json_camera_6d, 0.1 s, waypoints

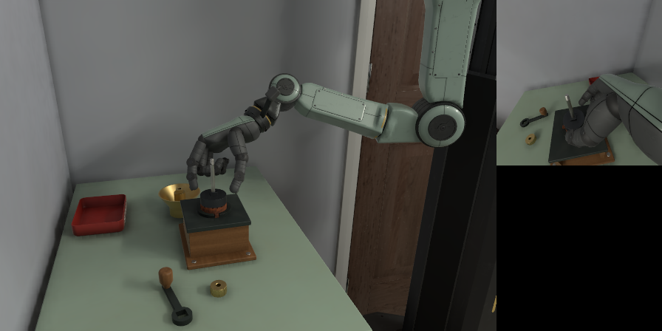R -71 37 878, -11 94 -33, -99 -6 16, 43, tips 19 13 148, 20 98 150, 8 53 89, -13 49 79. Camera 504, 0 -92 -38
{"arm": {"position": [-0.071, 0.037, 0.878], "rotation": [-0.125, -0.340, -0.932, -0.986, -0.064, 0.156], "gripper": 0.043, "thumb": [0.019, 0.013, 0.148], "index": [0.020, 0.098, 0.150], "middle": [0.008, 0.053, 0.089], "ring": [-0.013, 0.049, 0.079]}}

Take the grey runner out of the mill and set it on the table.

{"arm": {"position": [-0.072, 0.054, 0.875], "rotation": [-0.128, -0.346, -0.930, -0.986, -0.058, 0.157], "gripper": 0.037, "thumb": [0.019, 0.017, 0.148], "index": [0.020, 0.095, 0.150], "middle": [0.008, 0.052, 0.089], "ring": [-0.013, 0.049, 0.078]}}
